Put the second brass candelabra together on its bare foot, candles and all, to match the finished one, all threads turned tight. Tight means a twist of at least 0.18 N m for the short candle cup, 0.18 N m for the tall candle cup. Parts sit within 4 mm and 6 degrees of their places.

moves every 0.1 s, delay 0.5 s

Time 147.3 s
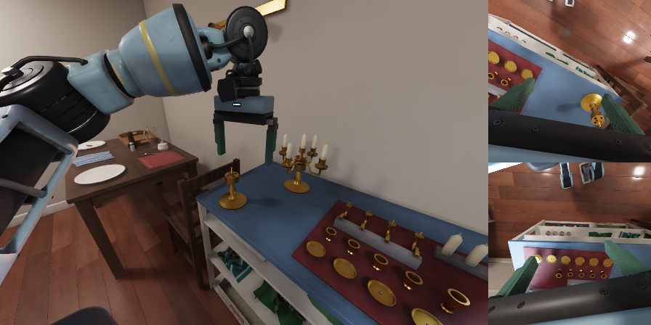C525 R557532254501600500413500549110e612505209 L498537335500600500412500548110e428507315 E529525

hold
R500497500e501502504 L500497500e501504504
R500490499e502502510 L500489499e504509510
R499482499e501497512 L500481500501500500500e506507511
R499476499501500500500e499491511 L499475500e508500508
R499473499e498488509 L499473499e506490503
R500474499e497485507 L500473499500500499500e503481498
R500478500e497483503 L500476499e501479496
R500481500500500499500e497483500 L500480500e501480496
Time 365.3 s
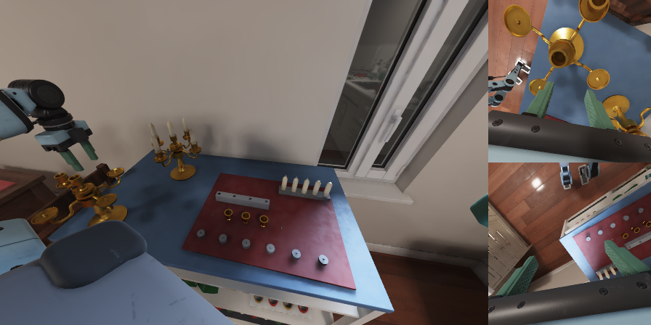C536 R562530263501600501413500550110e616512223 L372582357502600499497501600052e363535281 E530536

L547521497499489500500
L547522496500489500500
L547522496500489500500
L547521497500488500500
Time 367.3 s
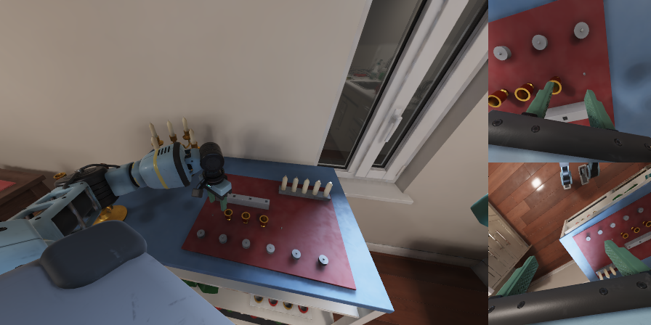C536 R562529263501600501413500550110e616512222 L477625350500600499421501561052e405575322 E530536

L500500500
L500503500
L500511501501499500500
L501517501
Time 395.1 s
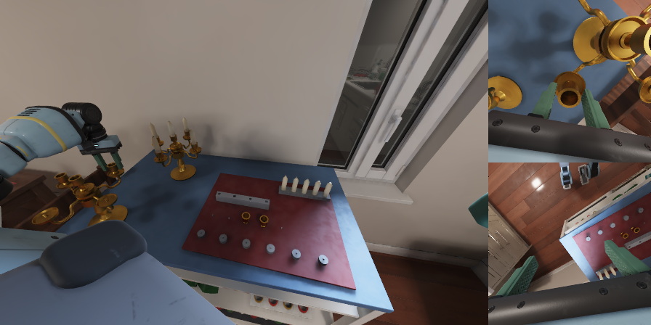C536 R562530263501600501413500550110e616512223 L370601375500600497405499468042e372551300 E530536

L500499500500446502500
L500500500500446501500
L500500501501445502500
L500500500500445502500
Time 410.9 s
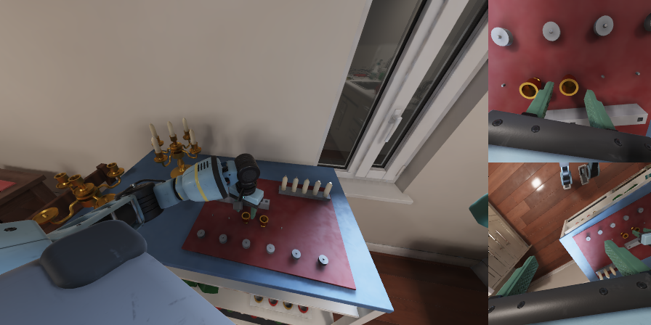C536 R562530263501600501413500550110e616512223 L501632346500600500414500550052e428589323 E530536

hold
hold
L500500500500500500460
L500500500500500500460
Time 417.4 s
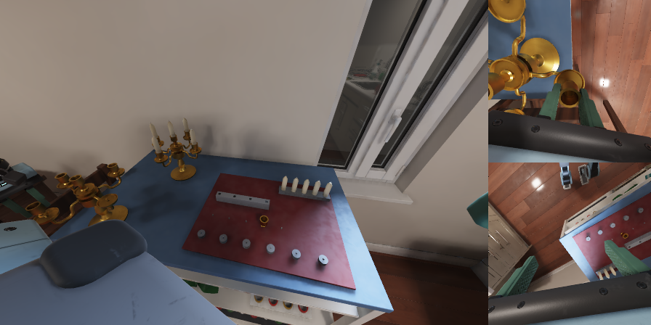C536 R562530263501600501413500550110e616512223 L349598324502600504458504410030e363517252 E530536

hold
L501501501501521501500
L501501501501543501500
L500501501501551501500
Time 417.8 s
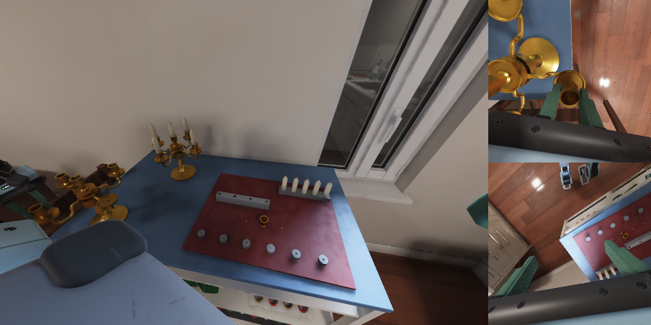C536 R562530263501600501413500550110e616512223 L349600324502600504458504410030e363517252 E530536

L500501500501552501500
L501501500501552501500e496514495
L501501501501552501500
L501501501501551501500
L500501501501551501500
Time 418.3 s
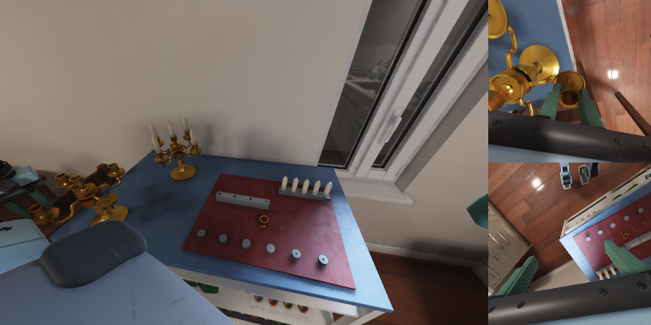C536 R562530263501600501413500550110e616512223 L349600325501600504432504427030e362519251 E530536

L500501500501552501500
L501501500501552502500
L501501501501551502500
L500501501501551501500e497511498
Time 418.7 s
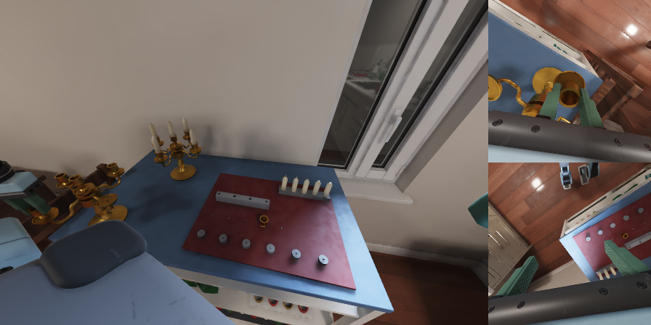C536 R562530263501600501413500550110e616512223 L349600324502600504400502496030e360524249 E530536

L500501501501551501500
L500501501501551501500
L501501501501552501500
L501501501501552502500
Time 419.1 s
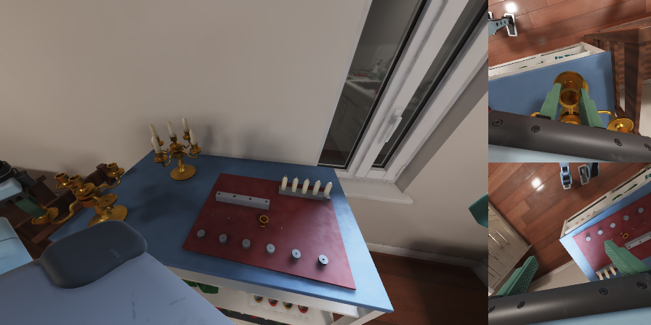C536 R562530263501600501413500550110e616512223 L349600324502600504426499567030e359527248 E530536

L501501501501551502500e499508498
L500501501501551501500
L500501501501552501500
L500501501501548501500
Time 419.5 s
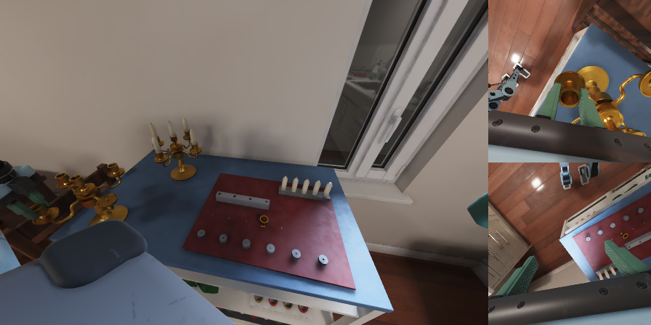C536 R562530263501600501413500550110e616512223 L349600324502600504494496600030e358531247 E530536

L501501501501530501500
hold
hold
L500501501
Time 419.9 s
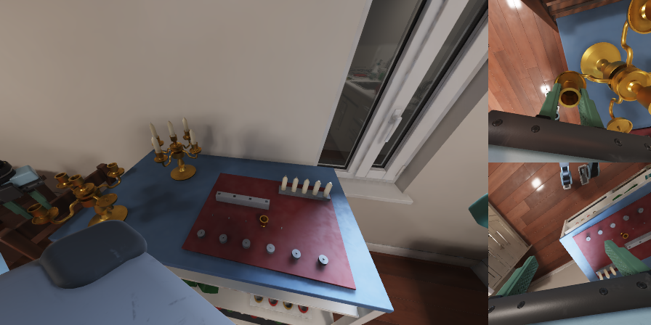C536 R562530263501600501413500550110e616512223 L349600324501600504566496575030e358534247 E530536

L500500500500500500500
hold
hold
hold
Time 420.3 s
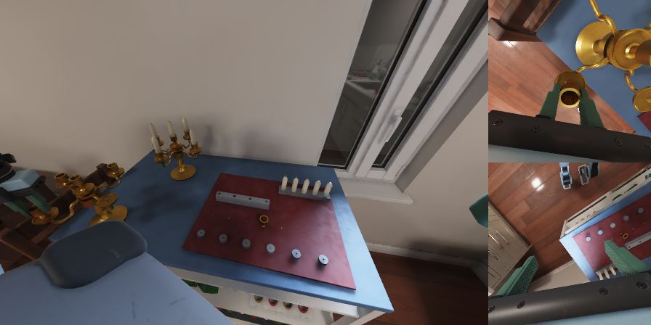C536 R562530263501600501413500550110e616512223 L349600324501600504593497537030e358535246 E530536

L500500501500500500513
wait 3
L500500499500498500500
L500501500500481499500
L500501500499460498500
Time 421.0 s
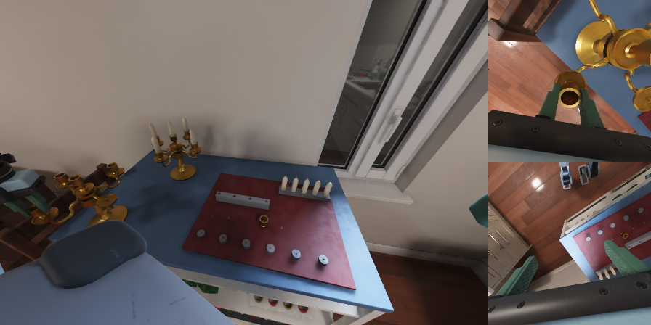C536 R562530263501600501413500550110e616512223 L349600324501600504593497537037e358534246 E530536

L500501500499449498500
L500501500499447498500e501495501
L500500500499447498500
L500500500499447498500
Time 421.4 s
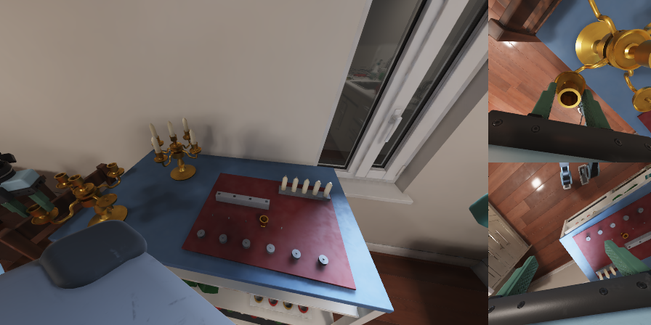C536 R562530263501600501413500550110e616512223 L349600324501600504593497538043e358534246 E530536

L500500500499447499500
L500500500499447499500e501494502
L501500500499446498500
L500500500499446498500
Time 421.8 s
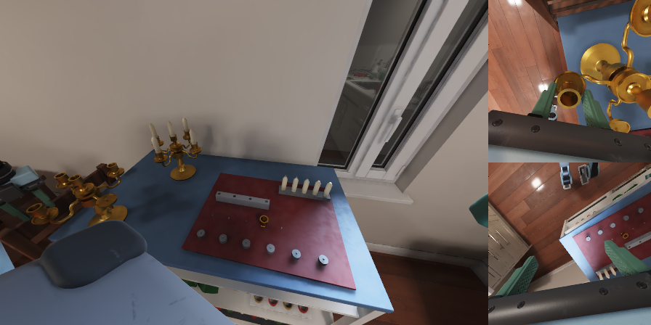C536 R562530263501600501413500550110e616512223 L349601324502600504547496588043e358532247 E530536

L500500500499447498500
L500500500499447498500
L500500500499447498500e502493502
L500500500499447498500
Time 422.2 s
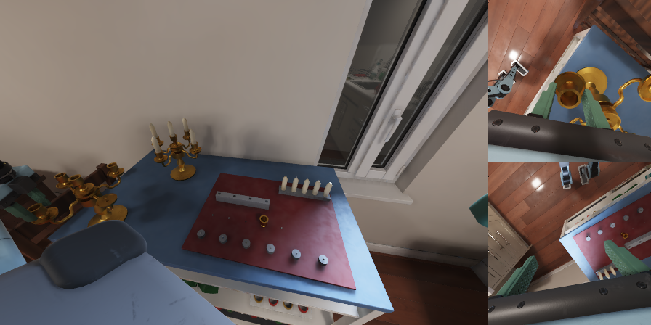C536 R562530263501600501413500550110e616512223 L349601324501600504469497595043e359529248 E530536

L500500500499446498500
L500500499499446498500
L500500500499447498500
L500500500499447498500
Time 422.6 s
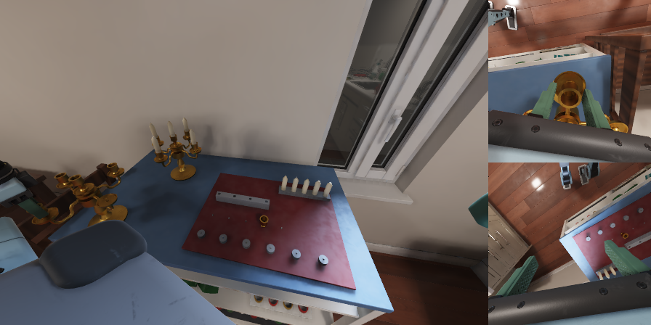C536 R562530263501600501413500550110e616512223 L349601324502600504410500543043e360525249 E530536

L500500500499447498500
L500500500499447498500
L500500500499447498500
L500500500499446498500e505490506
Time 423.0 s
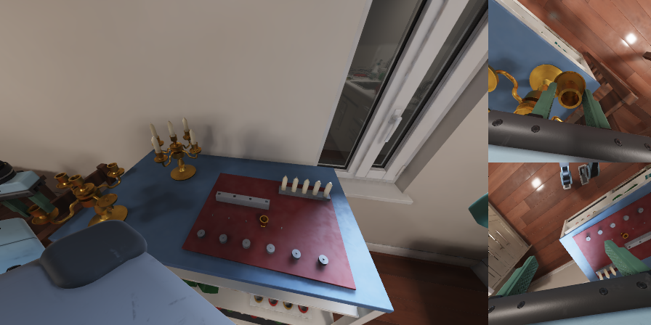C536 R562530263501600501413500550110e616512223 L349601324502600504407503464043e361521250 E530536

L500500500499446498500
L500500500499447498500
L500500500498447498500
L500500500499447498500
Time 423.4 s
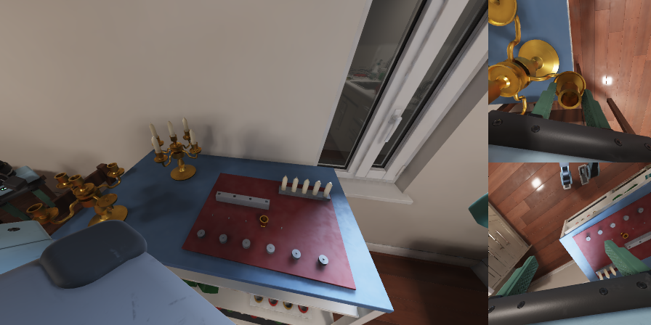C536 R562530263501600501413500550110e616512223 L349601324502600504461505408043e363515253 E530536

L500500500499447499500
L500500499499448498500
L500500500499465499500
L500500500499486500500
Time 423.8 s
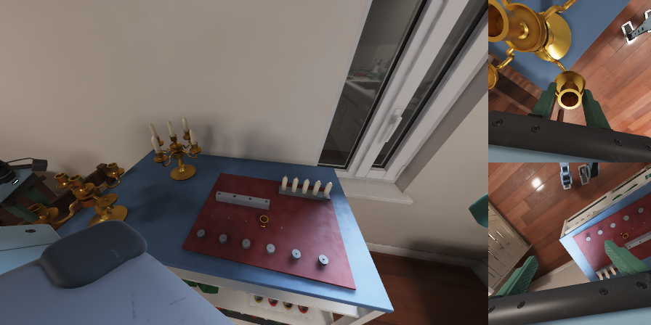C536 R562530263501600501413500550110e616512223 L349601324502600504541503409043e366510256 E530536

hold
L500500500500500500460
L500500500500501500460
L500500500500501500462
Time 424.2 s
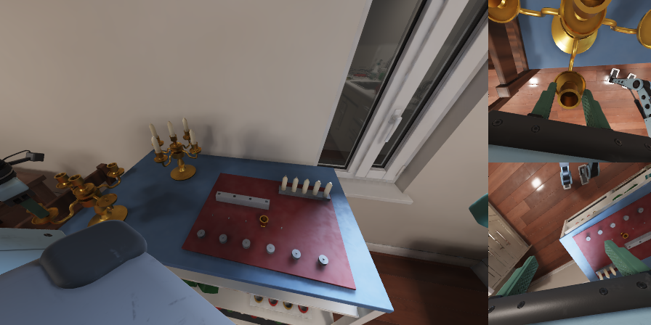C536 R562530263501600501413500550110e616512223 L349601324502600504594500466043e370503261 E530536

hold
L500500500500501500500
L500500500501518500500
L500500500501540501500
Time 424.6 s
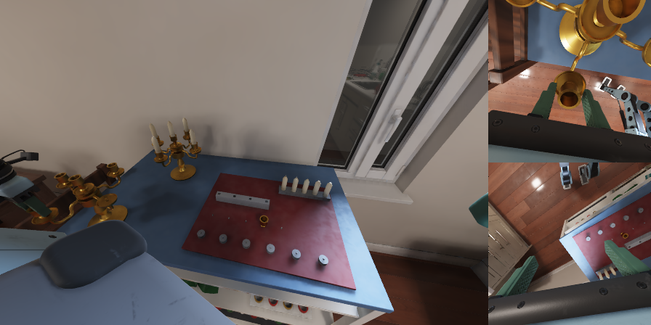C536 R562530263501600501413500550110e616512223 L349601324501600504597500478038e371502263 E530536

L501500500501552501500
L501500500502554501500
L500500500502554501500
L500500500501554501500
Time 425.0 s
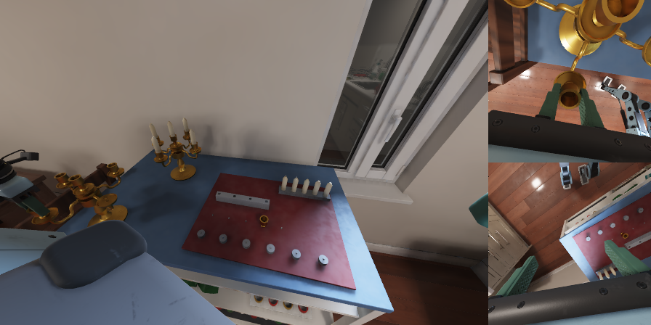C536 R562530263501600501413500550110e616512223 L349601324501600504596500473030e371502263 E530536

L500500500501554501500
L500500500502554501500
L500500500502554501500
L501500501502554502500
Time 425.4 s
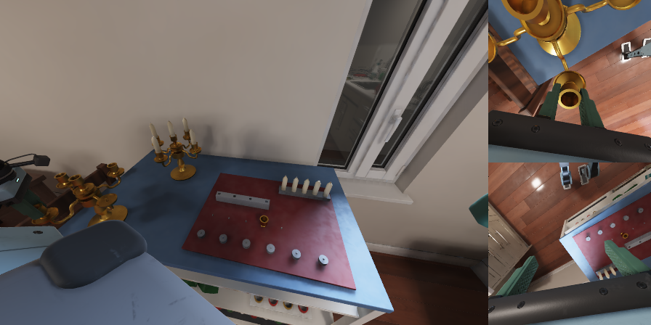C536 R562530263501600501413500550110e616512223 L349601324501600504551503414030e367508258 E530536

L501500501502554501500
L500500501502555501500
L500500501502555501500
L501500501502554501500
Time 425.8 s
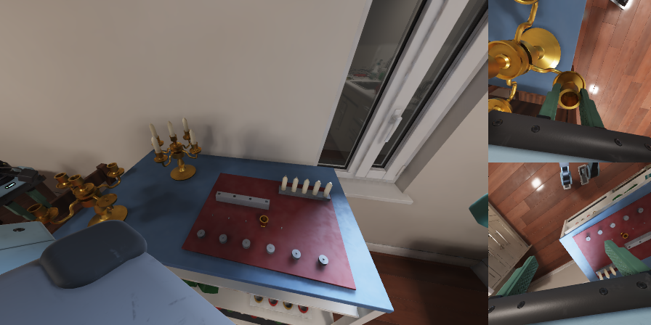C536 R562530263501600501413500550110e616512222 L349601324502600504472504404030e364514253 E530536

L501500501502554501500
L501500501502554501500
L501500501501554501500e496513495
L501500501501555501500
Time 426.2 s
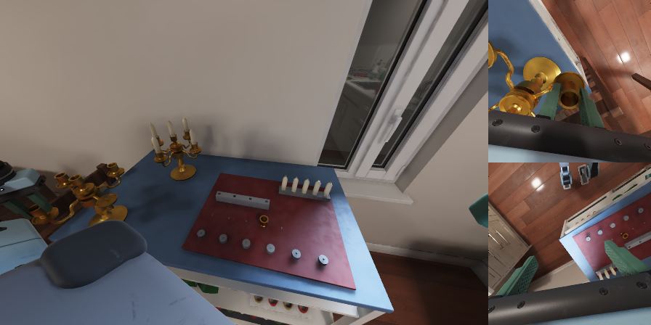C536 R562530263501600501413500550110e616512223 L349601324502600504410503456030e362520251 E530536

L501500501502555501500
L501500501502554501500
L501500501502554502500
L501500501502554502500
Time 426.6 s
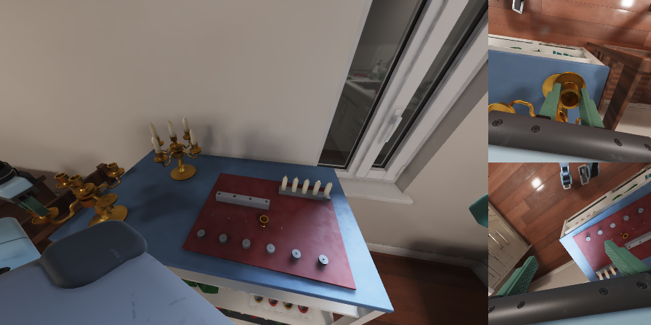C536 R562530263501600501413500550110e616512223 L349601324502600504406500535030e360524249 E530536

L501500501501555501500e498510497
L501500501501555501500
L500500501502554501500
L500500500502554502500
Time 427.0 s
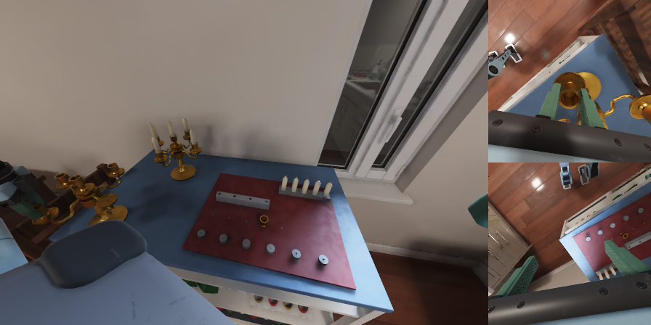C536 R562530263501600501413500550110e616512223 L349601324502600504462497593030e359529248 E530536

L501500500502554502500
L501500500501553501500e499509498
L500500501501536501500
L500500501501514500500
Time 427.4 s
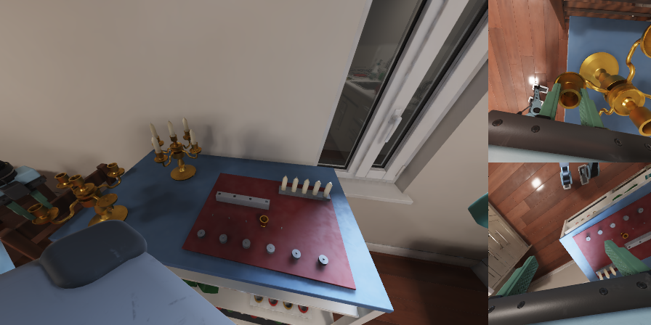C536 R562530263501600501413500550110e616512223 L349601324502600503543496590030e358532247 E530536

L500500500500503500500
hold
L500500500500500500512
hold
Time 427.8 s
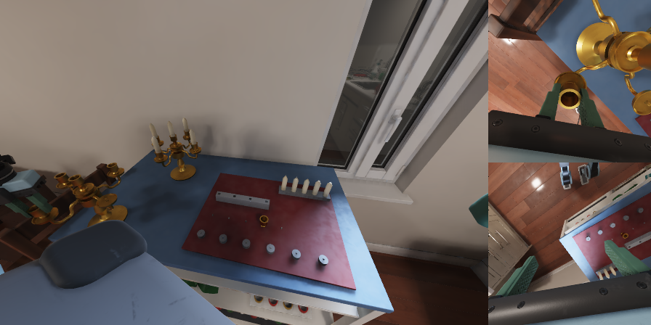C536 R562530263501600501413500550110e616512222 L349601324501600504594497534030e358535246 E530536

hold
hold
L500500500500498500500
L500500500500481499500
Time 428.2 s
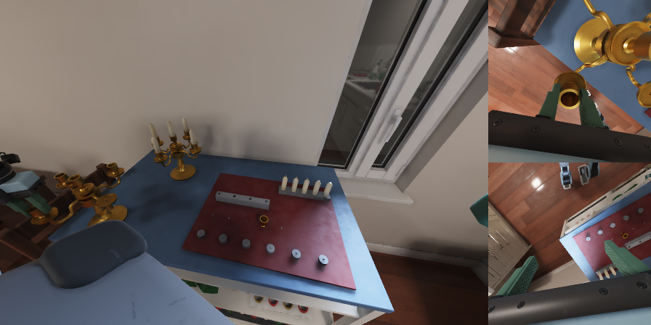C536 R562530263501600501413500550110e616512223 L349601324501600504596498529030e358535246 E530536

L500499500499460498500
L500499500499449498500
L501500500499446498500e501495501
L500500500499446498500
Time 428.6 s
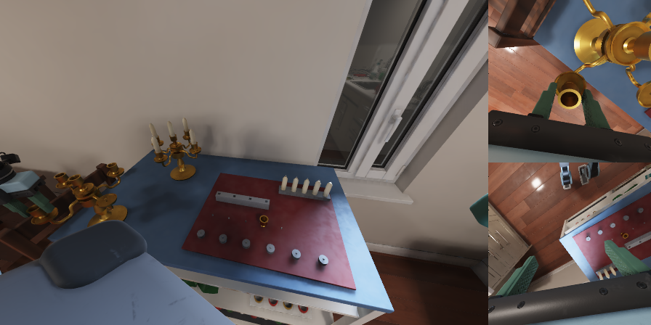C536 R562530263501600501413500550110e616512223 L349601324501600504596498529042e358535246 E530536

L500500500499446498500
L500500500498446498500e501494502
L500500500499446498500
L500500500499446499500
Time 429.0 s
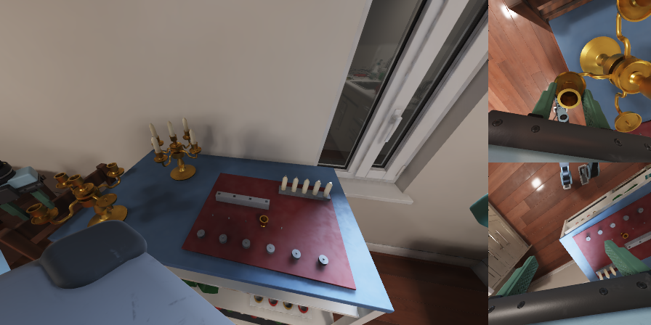C536 R562530263501600501413500550110e616512223 L349601324502600504562496578042e358533247 E530536

L500500500498446498500
L500499500499445498500
L500500500499446498500e502493501
L501500500499446498500
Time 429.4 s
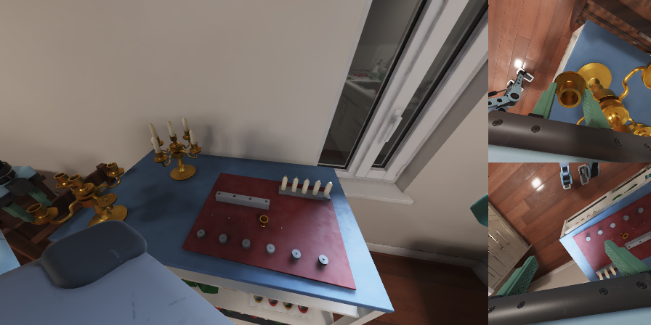C536 R562530263501600501413500550110e616512223 L349601324502600504485496599042e358530247 E530536

L500500500499446498500
L500499500499446498500
L500500500498446498500e503490503
L500500500499446498500
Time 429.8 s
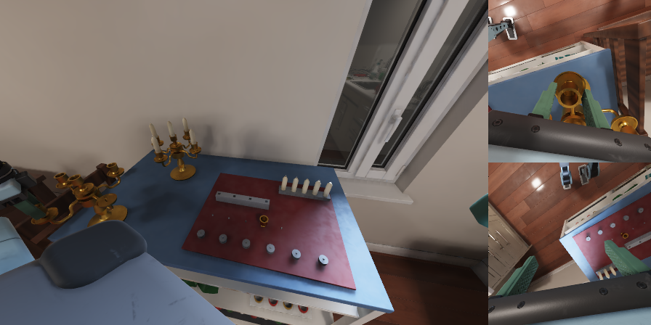C536 R562530263501600501413500550110e616512222 L349600324502600504417499556042e359526248 E530536

L500500500499446498500
L500500499499446498500
L500499500499446498500
L500499500499445498500e505489505
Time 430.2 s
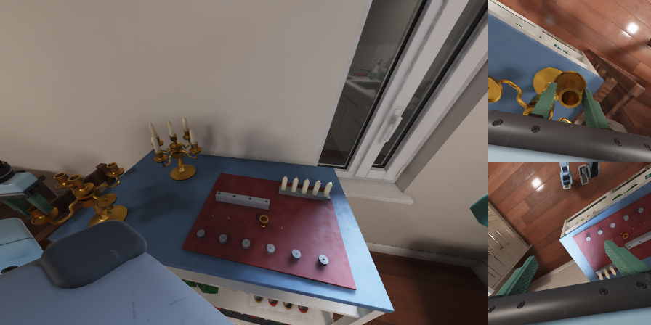C536 R562530263501600501413500550110e616512223 L349600324502600504402503478042e361522249 E530536

L500500500499445498500
L500500500498446498500
L500500500498446498500
L500500500499446498500
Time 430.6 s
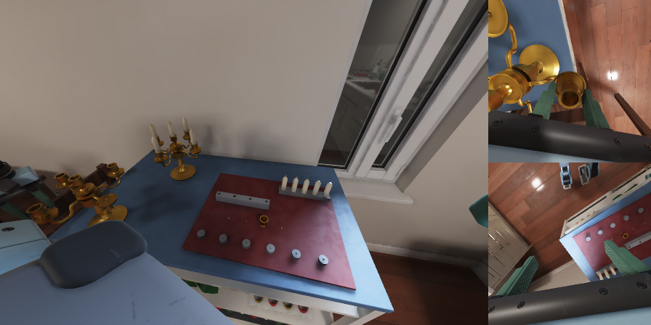C536 R562530263501600501413500550110e616512223 L349601324502600504450505414042e362517252 E530536

L500500500499446499500
L500500499499446499500
L500500500499448498500
L500499500499465498500
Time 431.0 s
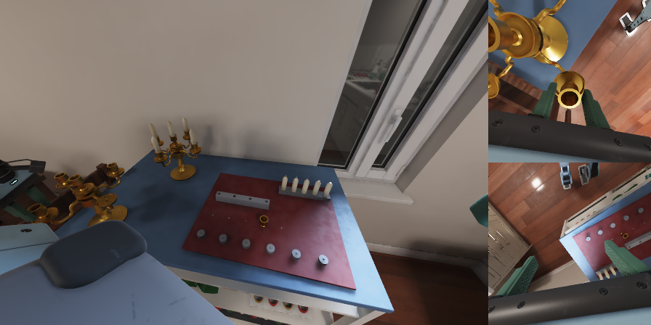C536 R562530263501600501413500550110e616512223 L349600324502600504529503404042e365512255 E530536

L500500500500486500500
hold
L500500500500500500460
L500500500500500500460
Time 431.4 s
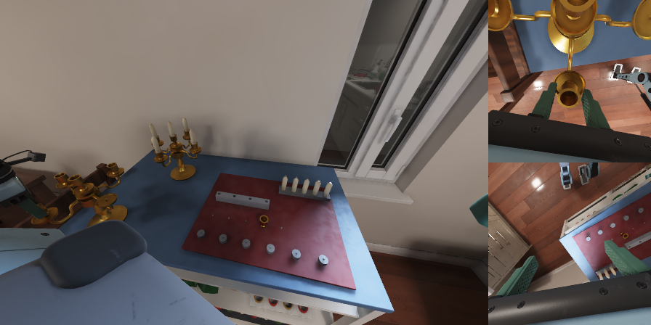C536 R562530263501600501413500550110e616512223 L349600324501600504590501456042e369505260 E530536

L500500500500500500462
hold
L500500500500502500500
L500500500500519500500
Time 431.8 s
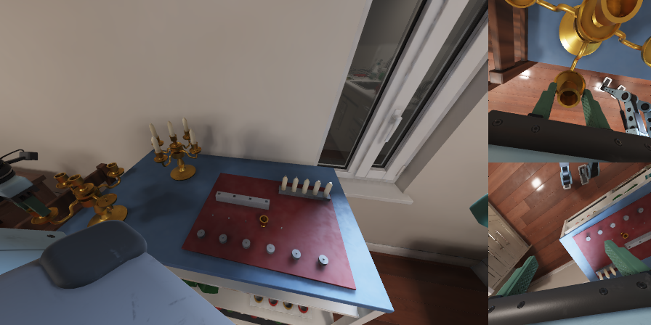C536 R562530263501600501413500550110e616512223 L349600324501600504597500477042e371503262 E530536

L500500500501540501500
L500500500501552501500
L500500500501554502500
L500500500501554502500
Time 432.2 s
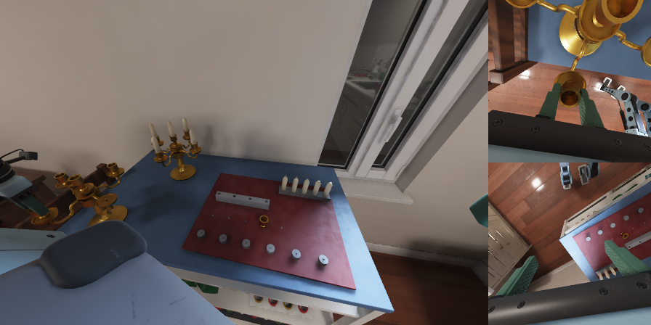C536 R562530263501600501413500550110e616512223 L349600324501600504597500477030e371503262 E530536

L500500500501554501500
L500500500502554501500
L500500500502554501500
L501500500502555502500
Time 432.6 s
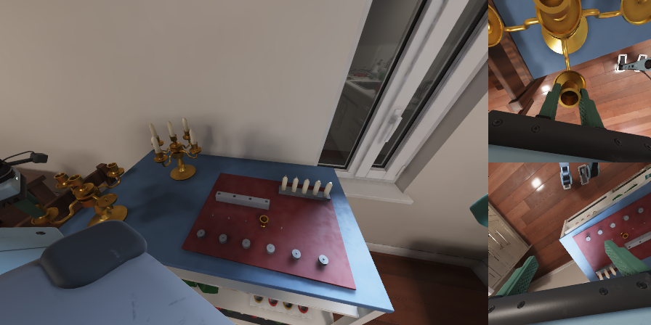C536 R562530263501600501413500550110e616512223 L349600324501600504559503419030e367508257 E530536

L501500501502554502500
L500500501501554501500
L500500501501554501500
L500500501502554501500
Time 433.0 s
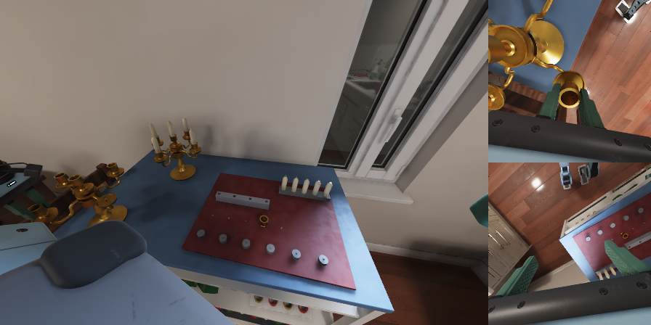C536 R562530263501600501413500550110e616512222 L349600324502600504491504400030e364513254 E530536

L501500501502554501500e495514493
L501500501502554501500
L501500501502555501500
L501500501501555501500
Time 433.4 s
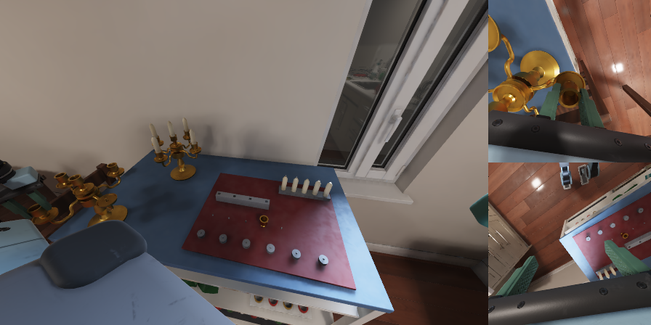C536 R562530263501600501413500550110e616512223 L349600324502600504421503439030e362518251 E530536

L501500501501554502500
L500500501502554502500
L501500500502554501500e497511497
L501500501501554501500
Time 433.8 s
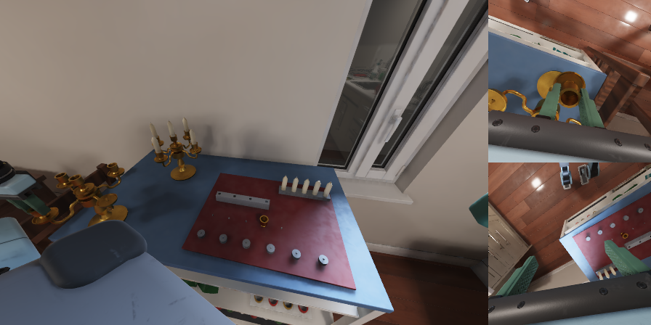C536 R562530263501600501413500550110e616512223 L349600324502600504401501516030e360524249 E530536

L501500501501554502500
L500500501502555502500
L500500501501555501500e499509498
L500500501501554501500
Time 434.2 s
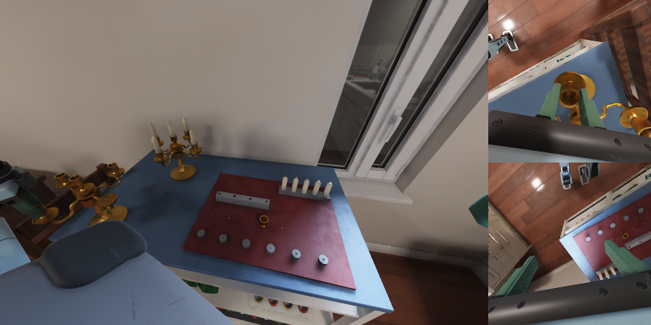C536 R562530263501600501413500550110e616512223 L349601324502600504445498583030e359528248 E530536

L501500500502554502500
L501500500502554502500
L500500501501553501500
L500500501501536501500e499506498
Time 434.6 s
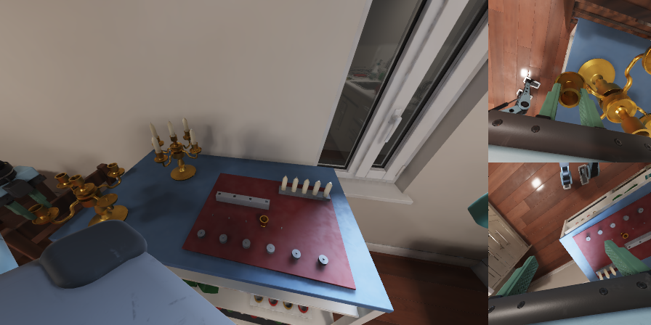C536 R562530263501600501413500550110e616512223 L349601324501600504524496597030e358531247 E530536

L500500501501514500500
hold
hold
L501500500501500500512
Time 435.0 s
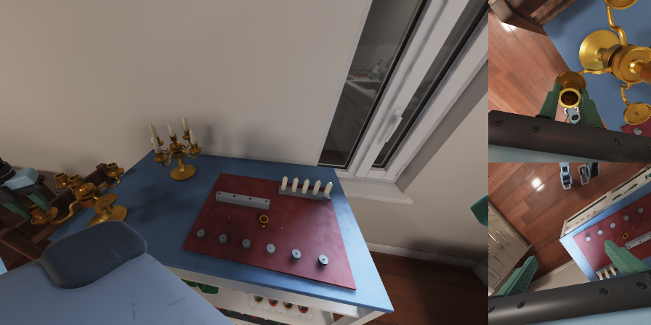C536 R562529263501600501413500550110e616512223 L349600324501600504587497549030e358534246 E530536

hold
hold
hold
hold
hold
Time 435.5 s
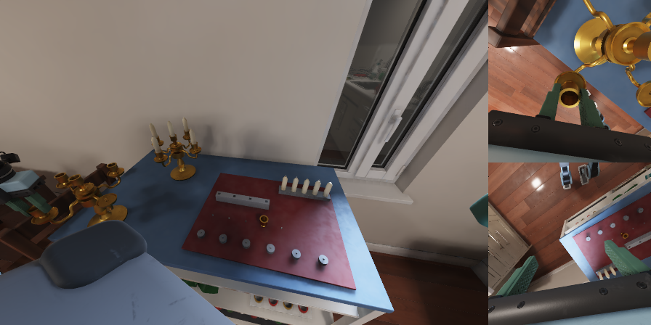C536 R562530263501600501413500550110e616512223 L349600324501600504596498529030e358535246 E530536

L499500500500499500500
L500500500499482499500
L500500500499460498500
L500500500499448498500e500496501
